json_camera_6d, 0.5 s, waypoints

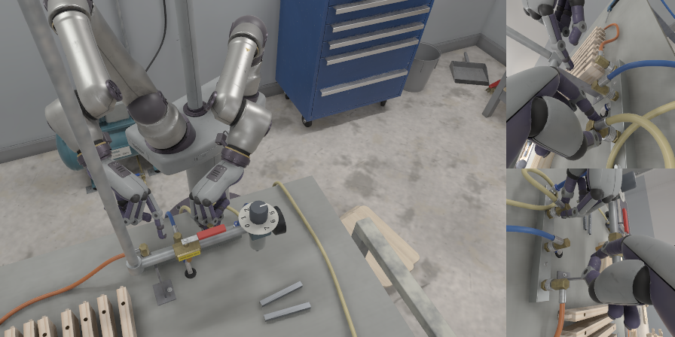R -258 124 836, -14 95 29, 97 19 -18, 0, tips 36 86 104, 29 124 133, 6 28 83, -11 24 77. L -93 127 915, 3 90 43, 72 -32 62, 0, tips 14 -41 136, 24 -64 138, 6 -33 79, -11 -27 70. Camera 1754, 2 -67 -74
{"right": {"position": [-0.258, 0.124, 0.836], "rotation": [0.222, -0.252, 0.942, 0.965, 0.192, -0.177], "gripper": 0.000, "thumb": [0.036, 0.086, 0.104], "index": [0.029, 0.124, 0.133], "middle": [0.006, 0.028, 0.083], "ring": [-0.011, 0.024, 0.077]}, "left": {"position": [-0.093, 0.127, 0.915], "rotation": [-0.698, -0.294, 0.653, 0.716, -0.319, 0.621], "gripper": 0.000, "thumb": [0.014, -0.041, 0.136], "index": [0.024, -0.064, 0.138], "middle": [0.006, -0.033, 0.079], "ring": [-0.011, -0.027, 0.070]}}

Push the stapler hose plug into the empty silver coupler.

{"right": {"position": [-0.259, 0.123, 0.836], "rotation": [0.222, -0.252, 0.942, 0.965, 0.192, -0.177], "gripper": 0.000, "thumb": [0.036, 0.086, 0.105], "index": [0.030, 0.125, 0.132], "middle": [0.005, 0.028, 0.083], "ring": [-0.011, 0.024, 0.077]}, "left": {"position": [-0.092, 0.127, 0.913], "rotation": [-0.698, -0.288, 0.656, 0.716, -0.314, 0.624], "gripper": 0.000, "thumb": [0.014, -0.039, 0.136], "index": [0.024, -0.066, 0.138], "middle": [0.005, -0.032, 0.078], "ring": [-0.011, -0.027, 0.070]}}
